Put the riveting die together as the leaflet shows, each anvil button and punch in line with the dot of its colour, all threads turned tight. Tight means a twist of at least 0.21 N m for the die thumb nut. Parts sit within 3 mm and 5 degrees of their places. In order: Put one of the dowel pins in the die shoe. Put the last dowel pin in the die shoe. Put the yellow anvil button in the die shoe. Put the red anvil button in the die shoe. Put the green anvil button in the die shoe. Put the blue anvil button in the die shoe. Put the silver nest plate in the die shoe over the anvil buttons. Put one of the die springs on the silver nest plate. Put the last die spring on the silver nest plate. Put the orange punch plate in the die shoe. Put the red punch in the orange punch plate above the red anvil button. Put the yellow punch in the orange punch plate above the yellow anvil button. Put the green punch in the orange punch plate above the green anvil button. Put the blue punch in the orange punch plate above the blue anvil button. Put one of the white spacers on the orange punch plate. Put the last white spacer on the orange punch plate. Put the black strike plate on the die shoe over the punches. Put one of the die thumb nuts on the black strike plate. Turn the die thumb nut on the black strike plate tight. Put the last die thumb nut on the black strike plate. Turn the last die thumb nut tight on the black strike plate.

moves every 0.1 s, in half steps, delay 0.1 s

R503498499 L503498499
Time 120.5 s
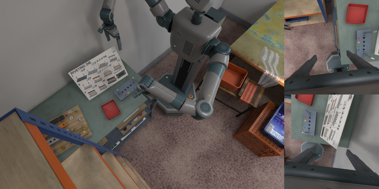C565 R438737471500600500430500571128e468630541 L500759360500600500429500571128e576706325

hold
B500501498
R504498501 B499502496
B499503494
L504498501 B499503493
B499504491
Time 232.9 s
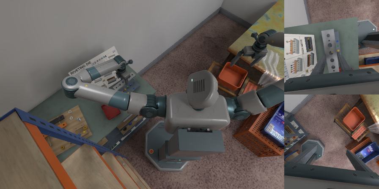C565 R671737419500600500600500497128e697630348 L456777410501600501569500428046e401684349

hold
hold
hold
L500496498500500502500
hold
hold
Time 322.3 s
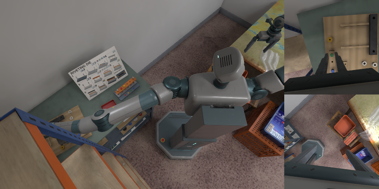C565 R703737450500600500600500497128e730630380 L353793296489599492439500579028e442703309

hold
L504498499
hold
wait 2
L502512498
L500526498
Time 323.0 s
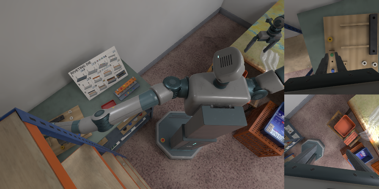C565 R703737450500600500600500497128e730630380 L354793296489599492439500579028e442702309

L500536498
L500534500
L502522500
hold
hold
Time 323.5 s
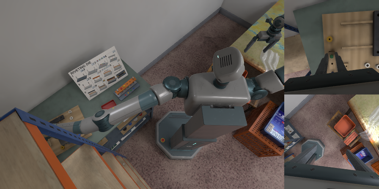C565 R703737450500600500600500497128e730630380 L353800296489599492439500579028e442708310

hold
hold
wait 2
L502498498500502502472
hold
hold
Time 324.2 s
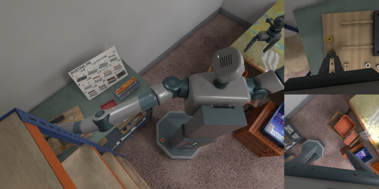C565 R703737450500600500600500497128e730630380 L353800296489599492440500580015e442708310

L502496500500500500500
L502486500
L502466500
L502436500
L504402497
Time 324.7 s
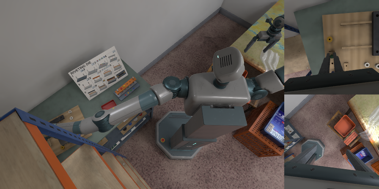C565 R703737450500600500600500497128e730630380 L353796296489599492440500580014e442704309

L512386514e514404486
L526388545
L543408581500502500500
L557432609500504500500
L568456624
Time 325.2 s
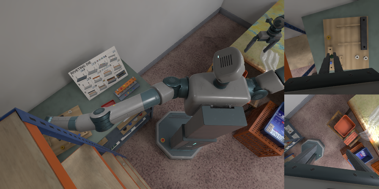C565 R703737450500600500600500497128e730630380 L357777303488599491440500580014e446687306

L572472629502504498500
L576482629504504497500
L580484628504506497500e517428522
L586486625
L590486623502504500500
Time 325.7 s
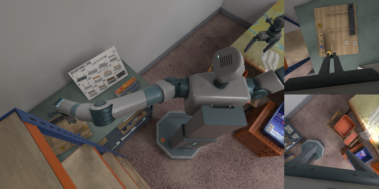C565 R703737450500600500600500497128e730630380 L371772329488599491443500582014e450669308

L592486623502504500500
L593486618502504500500
L597486618502504498500
L598488614502504498500
L600486611502506498500
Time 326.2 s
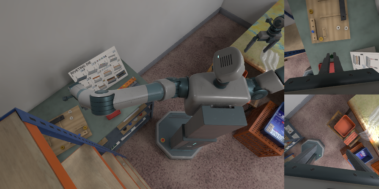C565 R703737450500600500600500497128e730630380 L390769354488599491445500583014e453655316

L604486609
L606486607502504500500
L609486602502504500500
L611486600502504500500
L614486597502504498500
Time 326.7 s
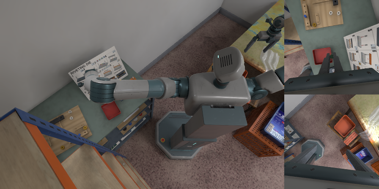C565 R703737450500600500600500497128e730630380 L410767376487599492448500585014e454646326

L616486593502504498500
L618486591502506498500
L619488589e493488553
L623488586502504500500
L625494584502504500500
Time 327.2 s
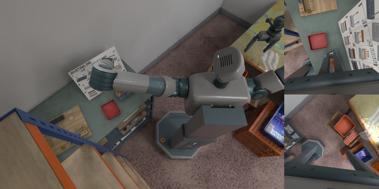C565 R703737450500600500600500497128e730630380 L436764397487599493450500587014e454640340

L626504580502504498500
L615526569502504498500
L590554554
L561570536502502498500
L533572518
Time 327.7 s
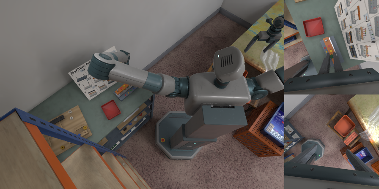C565 R703737450500600500600500497128e730630380 L456769409487599493452500588014e450642353

L515554506
hold
hold
hold
hold
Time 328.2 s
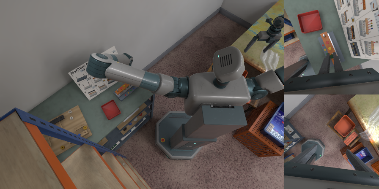C565 R703737450500600500600500497128e730630379 L459777411488599494453500588014e445650360

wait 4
L500498498
hold
L498498498
hold
hold
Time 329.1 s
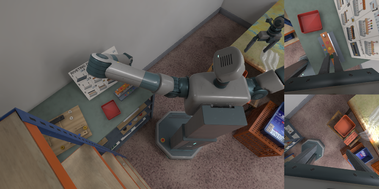C565 R703737450500600500600500497128e730630380 L459777411488599493453500588014e445650360

hold
L500506498
L498514500502500498500
L498524500
L498530500
L500542498502500500500
